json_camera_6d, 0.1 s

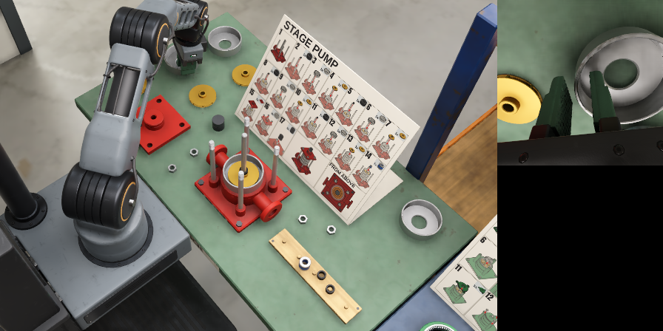R -169 -269 1605, -14 56 81, -35 -80 49, 22. Base. Camera 1254, 2 -53 -85
{"arm": {"position": [-0.169, -0.269, 1.605], "rotation": [-0.927, 0.214, -0.307, -0.347, -0.798, 0.493], "gripper": 0.022}, "base": [0.000, 0.000, 0.000]}

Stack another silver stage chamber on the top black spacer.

{"arm": {"position": [-0.169, -0.268, 1.607], "rotation": [-0.928, 0.214, -0.306, -0.347, -0.798, 0.492], "gripper": 0.022}, "base": [0.000, 0.000, 0.000]}
